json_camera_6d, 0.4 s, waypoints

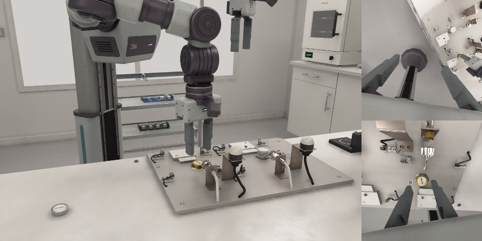R 45 77 776, 1 95 30, -82 18 -55, 43. L 182 -224 933, 0 95 30, -47 26 -84, 104. Camera 344, 0 -96 -29
{"right": {"position": [0.045, 0.077, 0.776], "rotation": [0.576, 0.239, -0.782, -0.818, 0.179, -0.547], "gripper": 0.043}, "left": {"position": [0.182, -0.224, 0.933], "rotation": [0.883, 0.137, -0.448, -0.469, 0.265, -0.843], "gripper": 0.104}}

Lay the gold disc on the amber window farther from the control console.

{"right": {"position": [0.036, 0.019, 0.782], "rotation": [0.576, 0.237, -0.782, -0.818, 0.175, -0.549], "gripper": 0.043}, "left": {"position": [0.181, -0.225, 0.933], "rotation": [0.883, 0.136, -0.449, -0.469, 0.263, -0.843], "gripper": 0.104}}
